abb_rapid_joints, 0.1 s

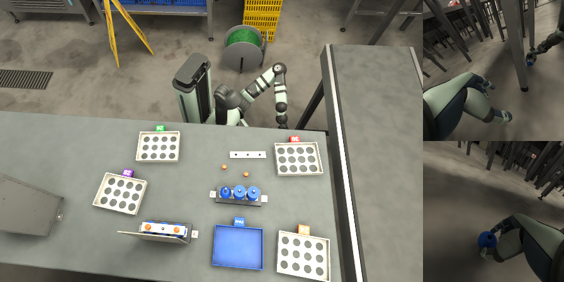R joints 90 44 38 77 -3 4 -33, 592 -273 50, 6 42 -91, 99 -15 -1, 23, tips 12 15 104, 13 63 105, 6 37 56, -9 34 50. L joints 146 53 40 137 30 4 -17, 411 113 314, -12 -41 -90, -97 26 1, 39, tips 12 -4 105, 13 -74 106, 5 -37 62, -8 -34 55. Torso joints 19. Base. Camera 416 -626 1771, -25 35 -90, 86 51 -4
T_ROB_R: MoveAbsJ [89.7,43.6,37.8,76.7,-2.7,4.2,-32.6], vmax, fine, tool0;
T_ROB_R: g_MoveTo 22.7;
T_ROB_R: Set_thumb [12.4,14.8,104.2];
T_ROB_R: Set_index [12.6,62.9,105.1];
T_ROB_R: Set_middle [5.5,37.3,55.8];
T_ROB_R: Set_ring [-8.7,34.5,49.9];
T_ROB_L: MoveAbsJ [145.7,52.7,39.6,136.7,29.5,4.4,-17.5], vmax, fine, tool0;
T_ROB_L: g_MoveTo 39.2;
T_ROB_L: Set_thumb [12.3,-3.7,104.7];
T_ROB_L: Set_index [12.5,-74.0,105.6];
T_ROB_L: Set_middle [5.4,-37.0,62.0];
T_ROB_L: Set_ring [-8.1,-33.6,55.1];
Set_torso [18.5];
Set_base [0.0,0.0,0.0];

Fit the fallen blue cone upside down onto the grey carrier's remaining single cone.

T_ROB_R: MoveAbsJ [100.6,49.7,34.5,90.0,1.3,6.2,-35.8], vmax, fine, tool0;
T_ROB_R: g_MoveTo 7.2;
T_ROB_R: Set_thumb [12.7,20.7,103.4];
T_ROB_R: Set_index [13.2,57.1,104.2];
T_ROB_R: Set_middle [5.5,37.4,55.3];
T_ROB_R: Set_ring [-8.7,34.5,49.8];
T_ROB_L: g_MoveTo 39.8;
T_ROB_L: Set_thumb [12.2,-3.8,104.7];
T_ROB_L: Set_index [12.6,-74.2,105.6];
T_ROB_L: Set_middle [5.4,-37.0,62.2];
T_ROB_L: Set_ring [-8.1,-33.6,55.3];
Set_base [0.1,0.0,0.0];
